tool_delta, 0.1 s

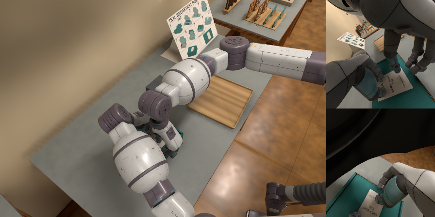R 6 821 462, -30 92 24, 70 38 -60, 21, tips 22 37 153, 30 78 154, 6 79 155. L -69 845 524, 2 100 -1, -57 0 -82, 30, tips 21 -33 153, 30 -83 155, 6 -83 154. Base. Camera 942, 1 79 62, 100 -1 0

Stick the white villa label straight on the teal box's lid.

R499508496499500500501t500500500i500500500m500500500 L499501508500501500506t500502500i500499500m500492503 B500500500
